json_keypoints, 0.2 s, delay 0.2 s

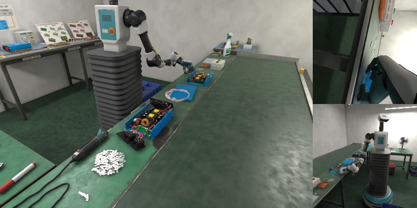R 373 -505 3, -59 -54 -60, 67 -74 0, 16, tips 17 25 107, 17 69 108, 6 43 75, -10 40 66, -21 39 60. Base. Camera -1191 -907 556, 79 38 -48, 43 -90 0
{"arm": {"points": [443.8, -440.5, 74.7, 360.7, -491.9, 2.7, 385.2, -518.8, 2.7], "thumb": [16.6, 24.6, 106.6], "index": [17.0, 68.6, 107.7], "middle": [6.1, 43.4, 74.5], "ring": [-9.8, 40.1, 65.6], "little": [-21.4, 39.2, 60.1]}, "base": [0.0, 0.0, 0.000]}

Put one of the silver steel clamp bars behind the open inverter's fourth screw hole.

{"arm": {"points": [443.7, -440.7, 74.2, 363.5, -495.3, 2.2, 382.3, -515.9, 2.3], "thumb": [17.7, 29.5, 106.5], "index": [17.8, 60.3, 107.7], "middle": [6.1, 42.9, 74.2], "ring": [-9.8, 40.1, 65.4], "little": [-21.1, 39.2, 60.4]}, "base": [0.0, 0.1, 0.000]}
